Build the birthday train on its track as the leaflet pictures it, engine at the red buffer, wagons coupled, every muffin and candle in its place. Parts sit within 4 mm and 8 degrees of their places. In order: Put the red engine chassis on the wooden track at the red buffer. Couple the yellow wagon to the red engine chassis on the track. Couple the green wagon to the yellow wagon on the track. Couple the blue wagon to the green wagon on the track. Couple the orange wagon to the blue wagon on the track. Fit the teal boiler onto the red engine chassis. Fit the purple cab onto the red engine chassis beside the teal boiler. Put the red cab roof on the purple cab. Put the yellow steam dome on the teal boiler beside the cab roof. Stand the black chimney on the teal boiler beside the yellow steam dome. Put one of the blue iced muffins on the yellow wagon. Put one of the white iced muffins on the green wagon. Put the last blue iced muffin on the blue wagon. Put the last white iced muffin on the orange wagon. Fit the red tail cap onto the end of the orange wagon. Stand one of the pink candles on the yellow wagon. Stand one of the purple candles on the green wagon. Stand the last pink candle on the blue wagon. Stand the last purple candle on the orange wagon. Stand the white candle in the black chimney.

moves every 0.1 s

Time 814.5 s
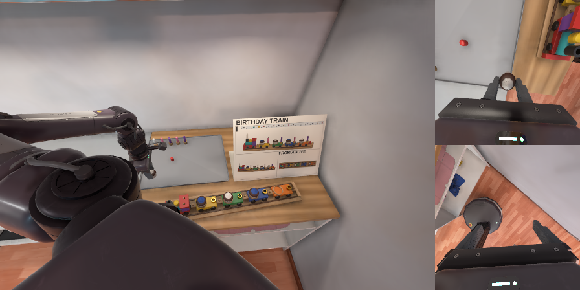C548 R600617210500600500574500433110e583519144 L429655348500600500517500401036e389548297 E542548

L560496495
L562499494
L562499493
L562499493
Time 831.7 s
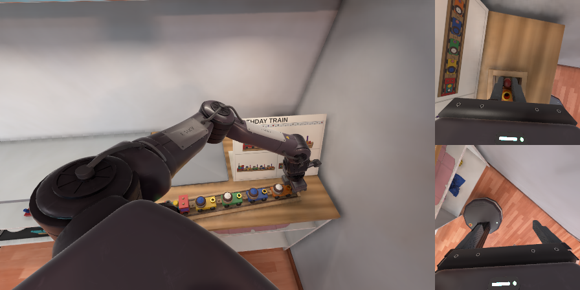C548 R599616209500600500574500433110e581519143 L582673340530595505517500401025e494573336 E542548

hold
hold
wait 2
L499492499
L499484499
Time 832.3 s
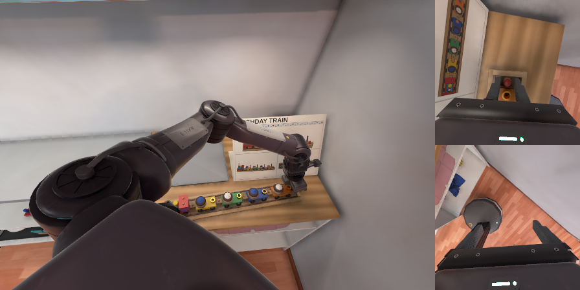C548 R599616209500600500574500433110e581519143 L582672340530595505517500401029e493573336 E542548

L497474500
L492468501
L480473502500501501500
L468484504499503501500e475488513
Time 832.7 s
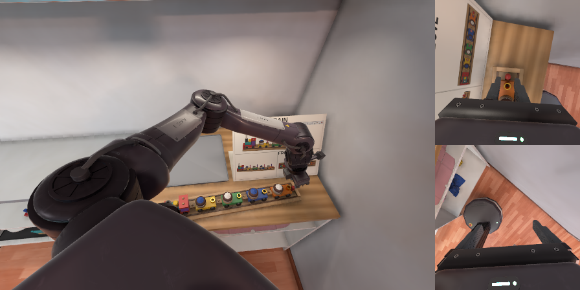C548 R599616209500600500574500433110e581519143 L580661340530595506517500401029e488567340 E542548

L453494506499504502500e463488515
L442498508500505503500
L436500510500505503500
L434499512499505503500
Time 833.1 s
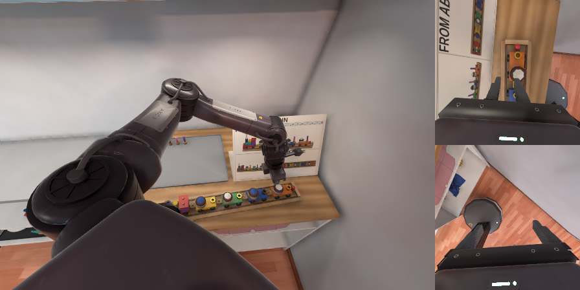C548 R599617209500600500574500433110e581519143 L558659343527596503510501401029e468563346 E542548

L433500514499506504500
L435500515499506504500e451490499
L436501517500505503500
L437500518500505503500
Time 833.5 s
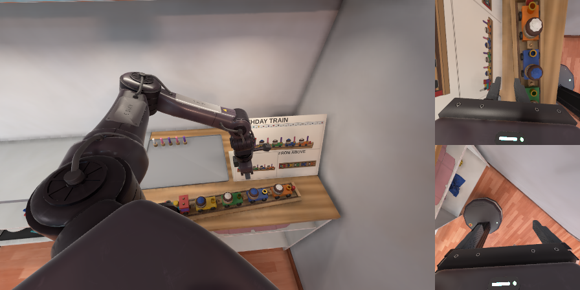C548 R600616209500600500574500433110e581519143 L526659350522598501501500400029e444559346 E542548

L437500519500505504500
L438500521500506504500
L439500524500506504500
L440500526500505503500
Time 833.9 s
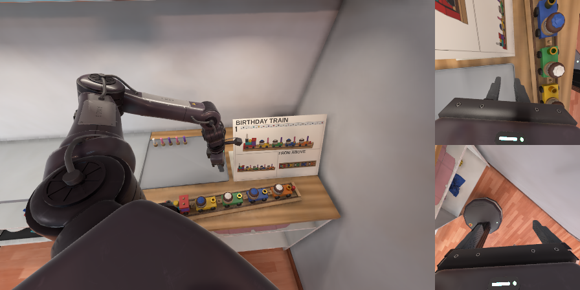C548 R600616209500600500574500433110e582519143 L499659360516599499492500400029e425557339 E542548

L441500527500505503500
L441500527500505504500
L442499529501505504500
L443499531501506504500
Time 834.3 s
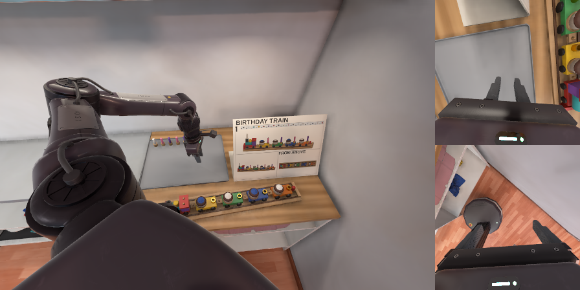C548 R600616209500600500574500433110e582519143 L473659372512599498485500401029e414556332 E542548

L444500533501506503500
L444500535501505503500
L445499536501505504500e504498504
L447499537501505504500e511498509
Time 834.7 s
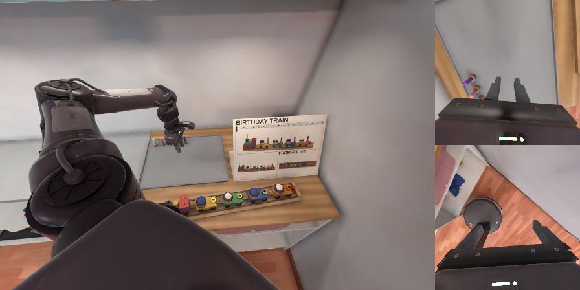C548 R600616210500600500574500433110e582519143 L452659386508600498477500403029e412556331 E542548

L448499539502505503500e517499513
L449500540502505503500e524505517
L455504536501505504500e535509520
L464507530501504503500
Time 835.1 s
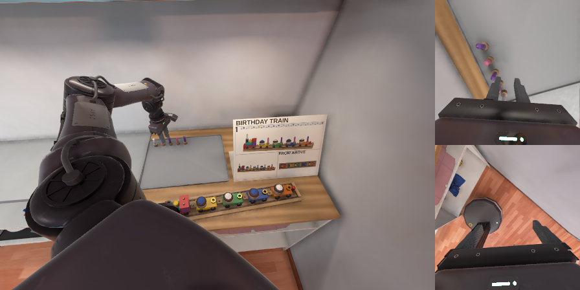C548 R600617209500600500574500433110e582519143 L427661405502600498469499405029e423558338 E542548

L476508522501503502500
L485509512501502502500
L494506505
L498501500
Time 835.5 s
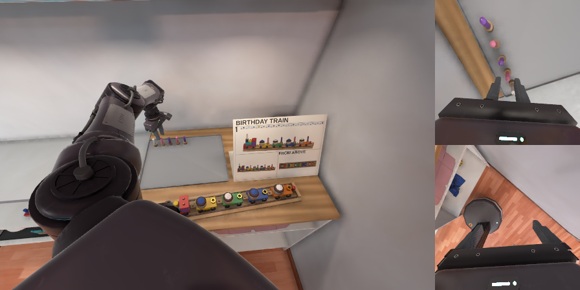C548 R600616209500600500574500433110e582519142 L419664412500600499466499406029e434565342 E542548

hold
hold
hold
hold
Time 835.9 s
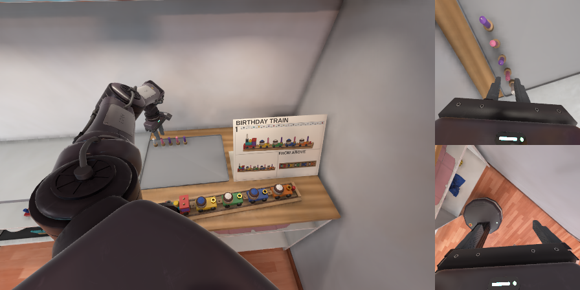C548 R600616209500600500574500433110e582519143 L419664412500600499466500406029e435565342 E542548

L501499498
L502499497
hold
hold
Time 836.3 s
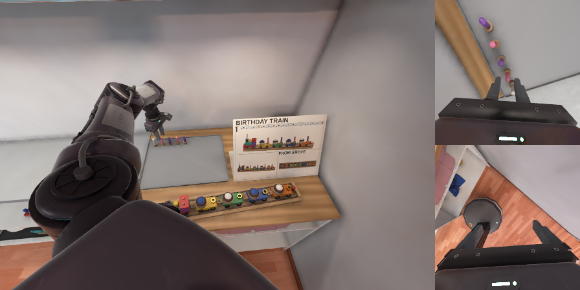C548 R600616209500600500574500433110e582519143 L420664411500600500466500406029e434565342 E542548

hold
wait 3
L500503498
L499508498
L499515499501500500500
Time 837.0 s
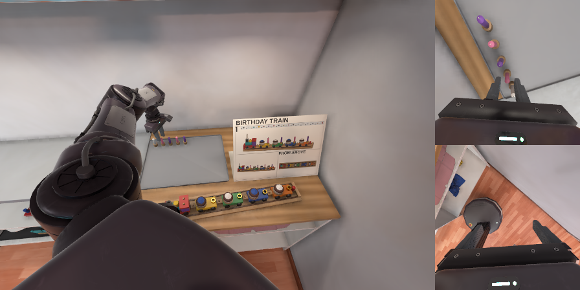C548 R600616209500600500574500433110e582519143 L419667411500600500466500406029e435566342 E542548

L500520499
L501517498
L500510499
L499504499
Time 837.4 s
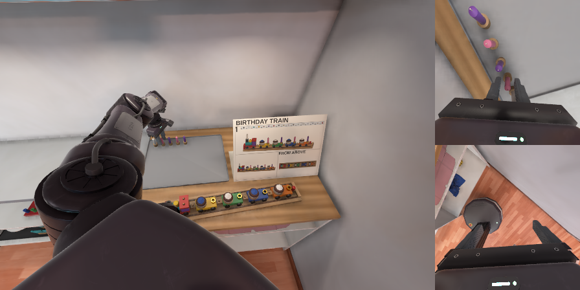C548 R600616209500600500574500433110e582519143 L419674411500600500466500406029e438572342 E542548

hold
hold
L501498498500500500479
hold
hold
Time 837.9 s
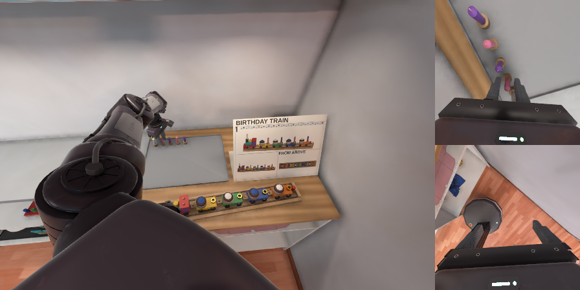C548 R600616209500600500574500433110e582519143 L419674411500600500466500406029e438573342 E542548

hold
hold
hold
hold
L500499498500500500496
L500499498500500500504
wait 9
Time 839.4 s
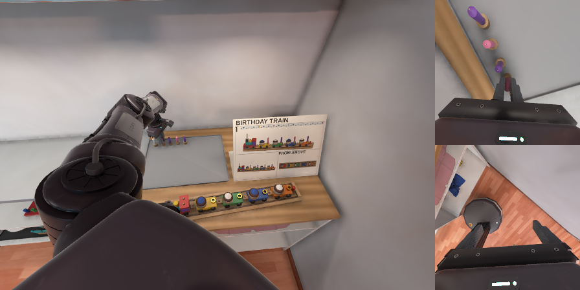C548 R600616209500600500574500433110e582519143 L419674411500600500466500406011e438573342 E542548

L500492499
L500484499
L500474499
L500468497
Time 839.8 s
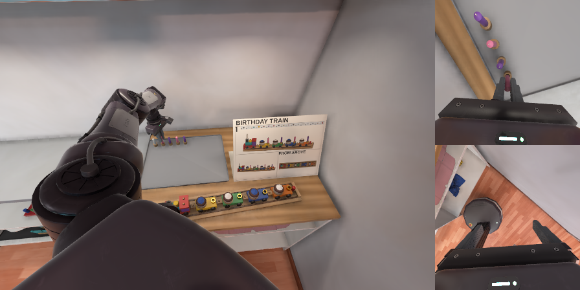C548 R600616209500600500574500433110e582519143 L419668412500600500466500406011e435568342 E542548

L502472494
L506482490
L514492482
L522497473
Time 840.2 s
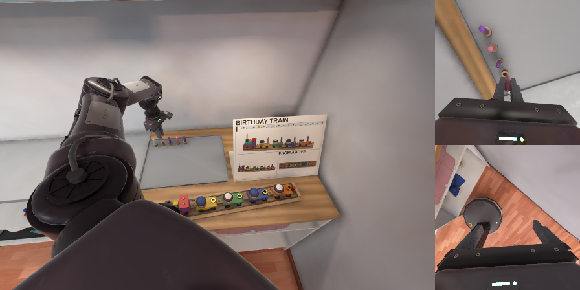C548 R600616209500600500574500433110e582519143 L421660409500600500466500406011e425559339 E542548

L531498462
L537498455
L540498451
L542499450
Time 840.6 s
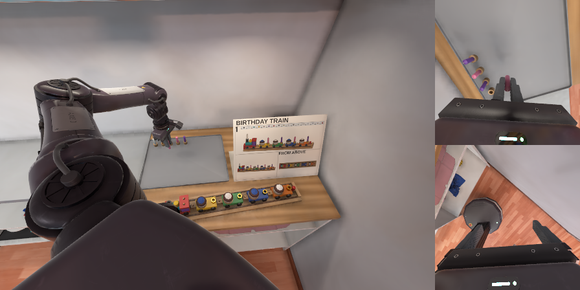C548 R600616209500600500574500433110e582519143 L438660390500600501466500406011e411556329 E542548

L542500449
L542500449
L541500449
L541499450
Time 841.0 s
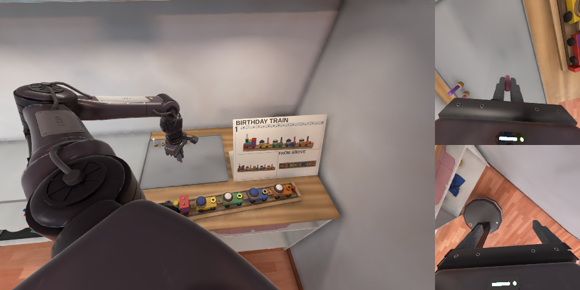C548 R600616210500600500574500433110e582519143 L454660371500600501466500406011e406556326 E542548

L541499450
L541500450
L541500450
L540499451e524500520
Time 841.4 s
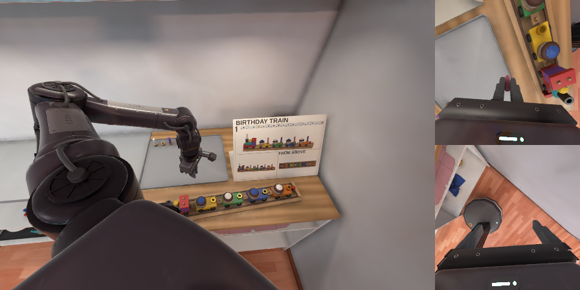C548 R600617210500600500574500433110e582519143 L474660347500600500466500406011e411557330 E542548

L539499453e531499524
L536499457
L528500465
L520500473
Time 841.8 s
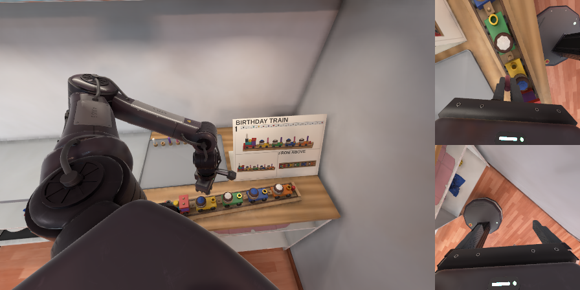C548 R600616210500600500574500433110e582519143 L489659328500600500466500406011e424557339 E542548

L512500484
L505501492
hold
hold
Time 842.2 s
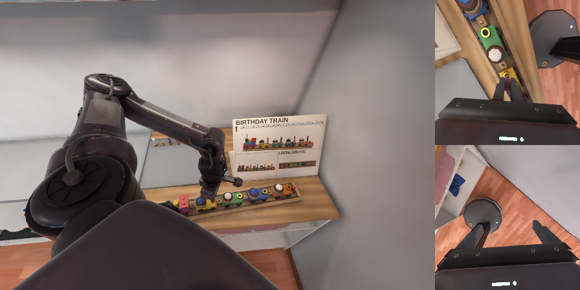C548 R600616210500600500574500433110e582519143 L493660324500600500466500406011e429558341 E542548

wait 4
L499500500
hold
L498500500
hold
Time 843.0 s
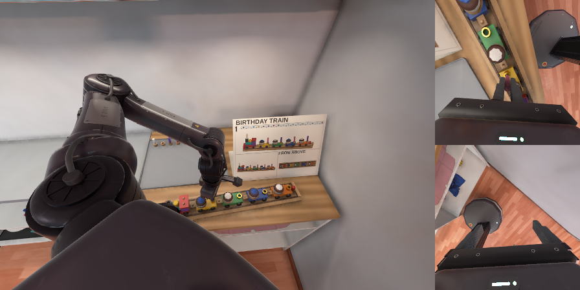C548 R600616210500600500574500433110e582519143 L493660324500600500466500406011e429558341 E542548

hold
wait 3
L500500500
L500502499
L500504499500500499500
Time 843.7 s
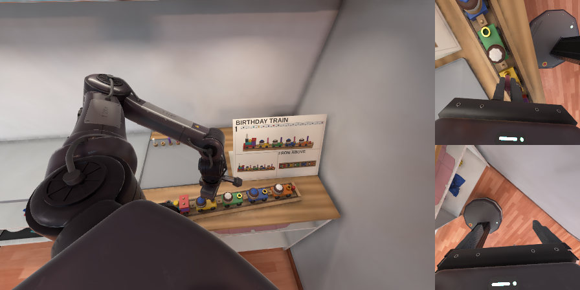C548 R600616210500600500574500433110e582519143 L493661324500600500466500406011e429558341 E542548

L499505499
L499504500
L499504500
L499504499
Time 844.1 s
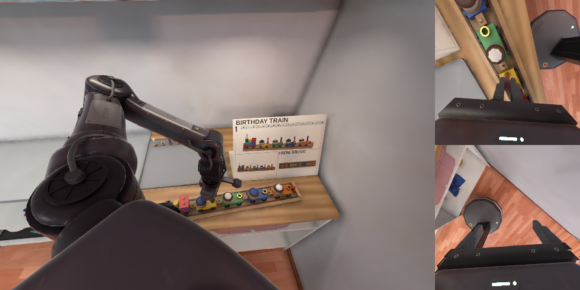C548 R600616210500600500574500433110e582519143 L493663324501600500466500406011e429559341 E542548

L499505499
L499505499
L499504499
L499503499
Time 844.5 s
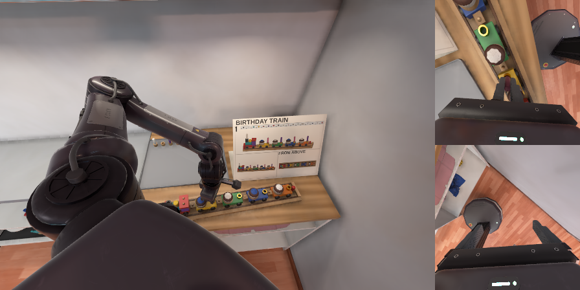C548 R600616210500600500574500433110e582519143 L493665324501600500466500406011e429560341 E542548

hold
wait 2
L500499500500500500513
hold
hold
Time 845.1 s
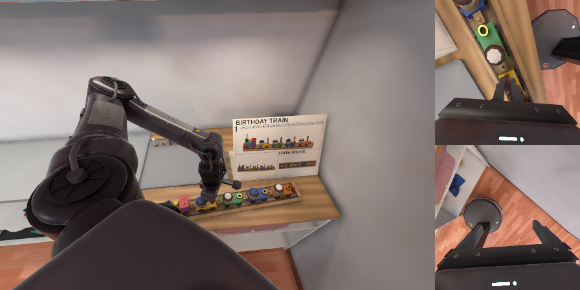C548 R600616210500600500574500433110e582519143 L493665324501600500466500406011e430560341 E542548

hold
hold
hold
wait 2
L499493499
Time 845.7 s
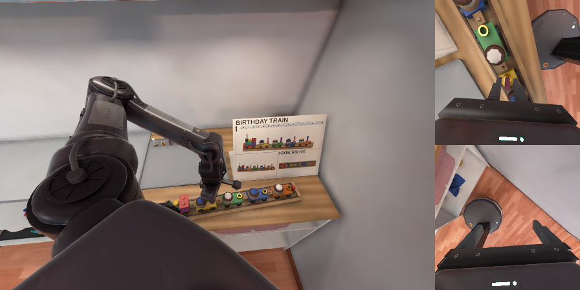C548 R600616210500600500574500433110e582519143 L493665324501600500466500406024e430560341 E542548

L499486499
L499479499
L499476500
L498483501
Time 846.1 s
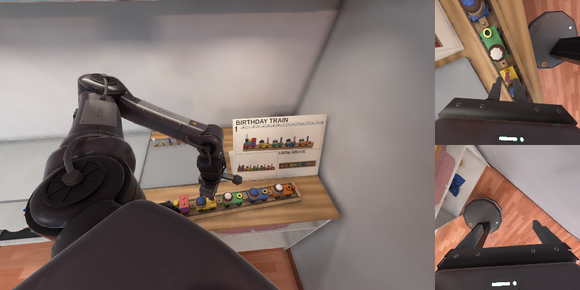C548 R600616210500600500574500433110e582519143 L493656324501600500466500406024e427558340 E542548

L498492504500500500506
L494498512
L489499522
L483500534
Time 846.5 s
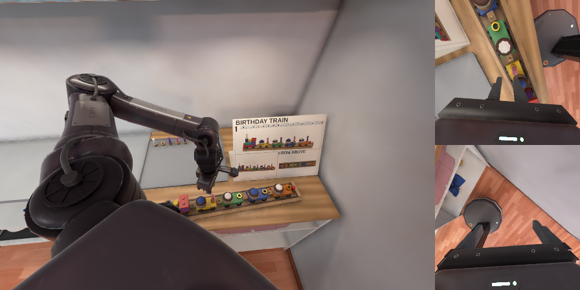C548 R600616210500600500574500433110e582519143 L489655331501600500466500406026e422557338 E542548

L478500545
L474499552
L473499556e490496494
L473500556
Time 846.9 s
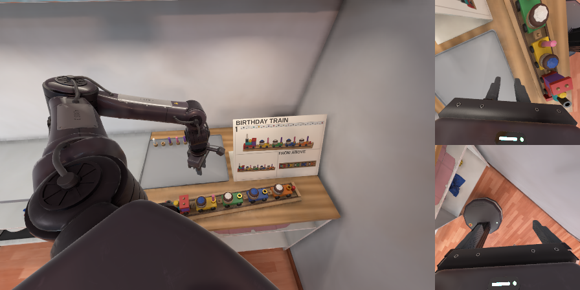C548 R600616210500600500574500433110e582519143 L480655352501600499466500406030e415556333 E542548

L473500557501501501500
L473500556
L473499556
L473499556
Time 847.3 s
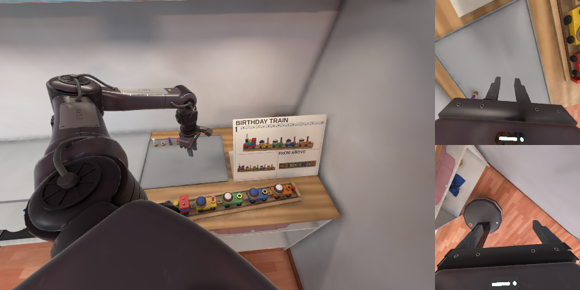C548 R600617209500600500574500433110e582519143 L468656377500600500465500406030e416555334 E542548

L473499556e520498513
L474502555e528500515
L475504555e536503518
L477512546
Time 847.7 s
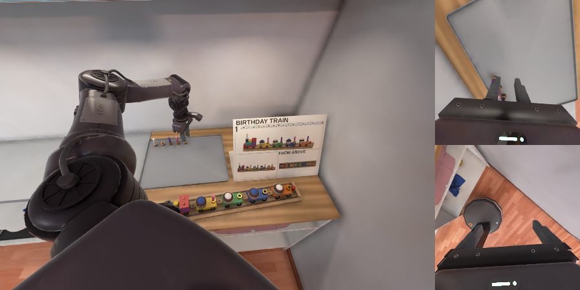C548 R600616209500600500574500433110e582519143 L455657404500600500465500406030e428556341 E542548

L482517538
L487517525
L493512515
L496506506
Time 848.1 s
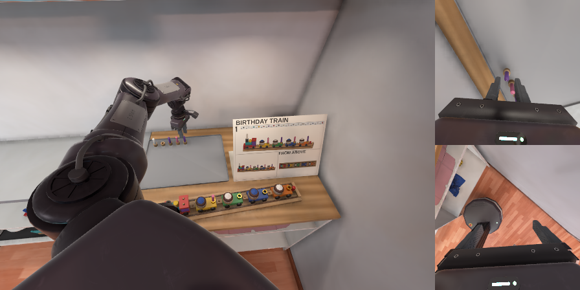C548 R600616209500600500574500433110e581519142 L450664415500600500465500406030e444563345 E542548

hold
hold
hold
hold
hold
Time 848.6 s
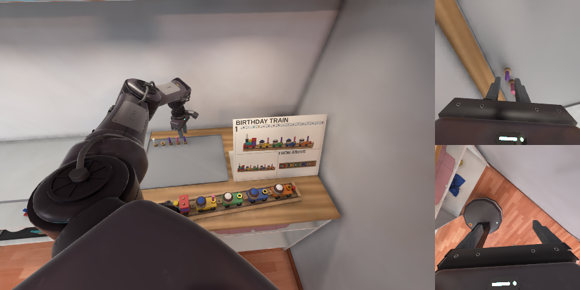C548 R600616209500600500574500433110e582519143 L450664415500600500465500406030e445564345 E542548

hold
L501498497
hold
hold
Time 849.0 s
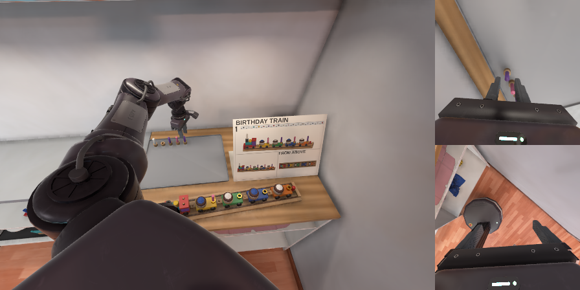C548 R600616209500600500574500433110e582519143 L450664415500600500465500406030e444563345 E542548

hold
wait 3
L500503499
L500509499
L500516499
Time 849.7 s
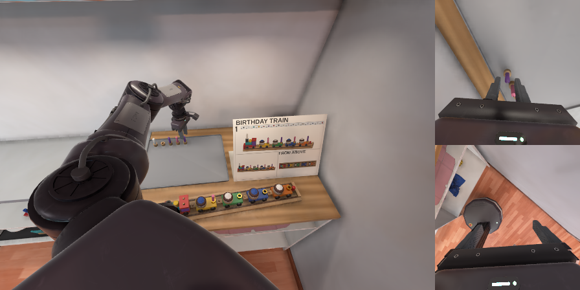C548 R600616209500600500574500433110e582519143 L451667415500600500465500406030e446565345 E542548

L499520499500501500500
L500517499
L500511498
L500505498
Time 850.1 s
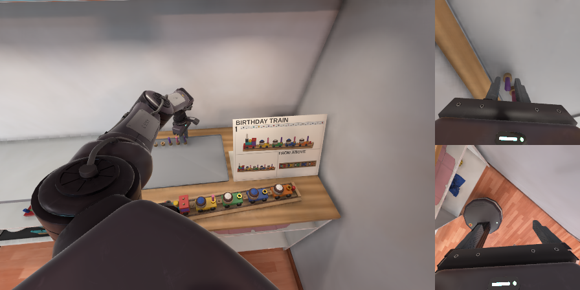C548 R600616209500600500574500433110e581519142 L450674415500600500464500407030e451572344 E542548

L499500498
hold
L500498498500500500478
hold
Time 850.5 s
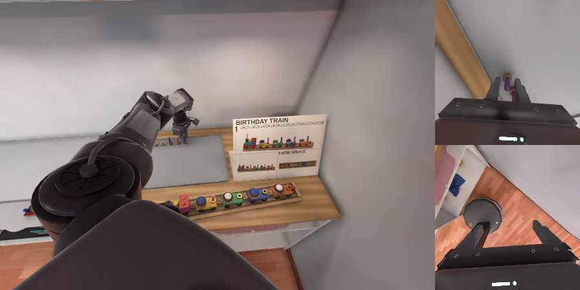C548 R600616209500600500574500433110e582519143 L450674415500600500464500407030e452572344 E542548

hold
hold
hold
hold
